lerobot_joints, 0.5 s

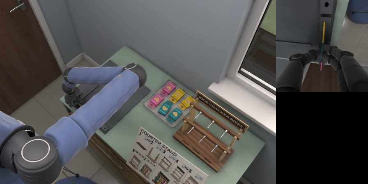R joints 75 6 -117 101 -51 -29 10, 560 198 59, 14 21 -97, -97 21 -10, 0, tips 0 -12 177, 15 11 179, -15 10 178. Torso joints 905. Base. Camera 18 -694 1620, 43 31 -85, 52 -85 -4
{"j1.pos": 74.8, "j2.pos": 5.7, "j3.pos": -117.0, "j4.pos": 101.1, "j5.pos": -51.3, "j6.pos": -29.1, "j7.pos": 10.3, "grip.pos": 0, "thumb_x.pos": 0.0, "thumb_y.pos": -12.3, "thumb_z.pos": 176.6, "index_x.pos": 15.2, "index_y.pos": 10.7, "index_z.pos": 178.5, "middle_x.pos": -15.2, "middle_y.pos": 10.0, "middle_z.pos": 178.5, "t1.pos": 904.6, "forward.pos": 0.0, "left.pos": 0.0, "turn_left.pos": 0.0}

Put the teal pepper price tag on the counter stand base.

{"j1.pos": 77.4, "j2.pos": 6.0, "j3.pos": -115.8, "j4.pos": 104.0, "j5.pos": -53.7, "j6.pos": -28.1, "j7.pos": 13.4, "grip.pos": 0, "thumb_x.pos": 0.0, "thumb_y.pos": -8.6, "thumb_z.pos": 175.4, "index_x.pos": 15.2, "index_y.pos": 8.3, "index_z.pos": 177.5, "middle_x.pos": -15.2, "middle_y.pos": 6.9, "middle_z.pos": 177.7, "t1.pos": 904.9, "forward.pos": 0.1, "left.pos": 0.0, "turn_left.pos": 0.0}
